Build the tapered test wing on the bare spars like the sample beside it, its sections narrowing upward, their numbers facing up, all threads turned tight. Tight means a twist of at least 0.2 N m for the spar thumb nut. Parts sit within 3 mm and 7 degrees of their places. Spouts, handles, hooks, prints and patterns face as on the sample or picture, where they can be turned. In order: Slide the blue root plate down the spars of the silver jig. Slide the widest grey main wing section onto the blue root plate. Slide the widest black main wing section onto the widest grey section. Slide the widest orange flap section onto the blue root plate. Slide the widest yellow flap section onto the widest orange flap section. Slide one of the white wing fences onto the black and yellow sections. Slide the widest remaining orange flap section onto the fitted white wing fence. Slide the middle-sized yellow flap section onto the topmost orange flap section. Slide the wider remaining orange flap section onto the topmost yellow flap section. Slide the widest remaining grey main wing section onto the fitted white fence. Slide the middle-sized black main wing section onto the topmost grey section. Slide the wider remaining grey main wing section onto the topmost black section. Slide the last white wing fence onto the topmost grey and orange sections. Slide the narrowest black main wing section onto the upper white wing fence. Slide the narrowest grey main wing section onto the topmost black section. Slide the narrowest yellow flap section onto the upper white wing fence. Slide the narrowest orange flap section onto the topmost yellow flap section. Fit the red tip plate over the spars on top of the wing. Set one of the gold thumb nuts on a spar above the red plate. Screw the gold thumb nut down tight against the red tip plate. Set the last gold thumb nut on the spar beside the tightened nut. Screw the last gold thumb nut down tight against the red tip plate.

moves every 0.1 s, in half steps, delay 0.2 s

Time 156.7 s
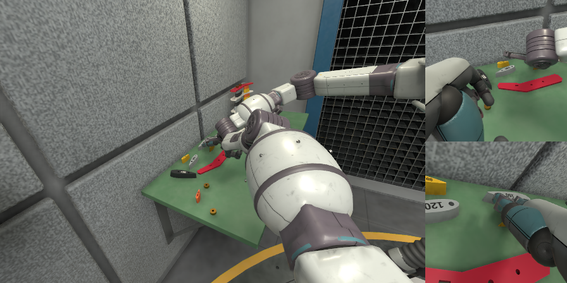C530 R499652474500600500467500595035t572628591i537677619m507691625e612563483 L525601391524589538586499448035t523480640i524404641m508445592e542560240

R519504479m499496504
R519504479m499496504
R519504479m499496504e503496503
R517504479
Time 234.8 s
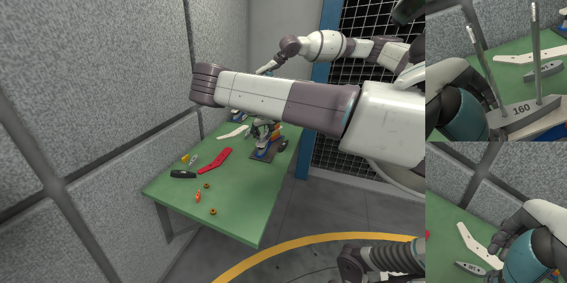C530 R571575514501600500418500558025t521535654i533581655m509581655e706533498 L566629480512596524588501452028t521465653i533417654m509417654e501533386

Lt500500499i500499500m500499500
Lt500502500i500497500m500497500
Lt500508500i500493500m500493500
Lt500508501i500494500m500493500
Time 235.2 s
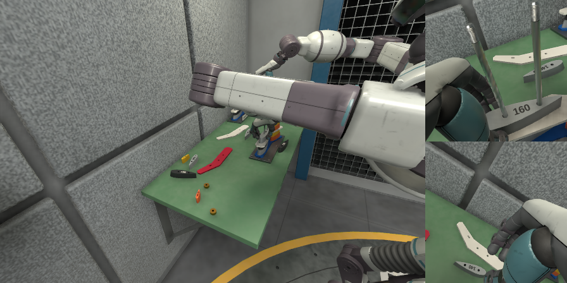C530 R570575514501600500418500558025t521535654i533581655m509581655e706533498 L566629480512596524588501452031t521467652i533415654m508415654e501533386

Lt501505500i500497500m501496500
Lt501502500m501500500
Li500501500
hold
Lm500501500
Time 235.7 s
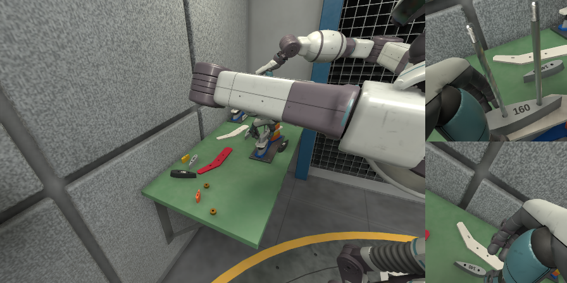C530 R570575514501600500418500558025t521535654i533581655m509581655e706533498 L566629480512596524588501452044t521474653i533410654m509409654e501533386

hold
R500502502t500499500i500501500m500501500 L500498500
R498512507t500496500i500504500m500504500 L497488495
R496528516498498500500t500492500i500508500m500508500 L491474488
R491554529 L469458477500508500500
R488576540497496503500 L446452466498516500500e455454429
R483592548495494503500 L416472462496524501500e445458407
